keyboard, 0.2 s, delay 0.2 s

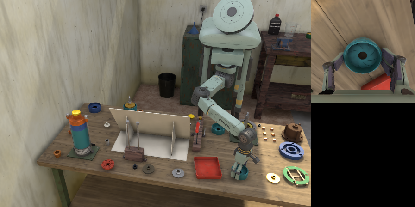R 458 1118 1078, 0 100 0, -68 0 -74, 94. Base. Camera 1142, 0 53 85, 100 0 0

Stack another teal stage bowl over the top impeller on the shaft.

> a1 r5 w1 x6
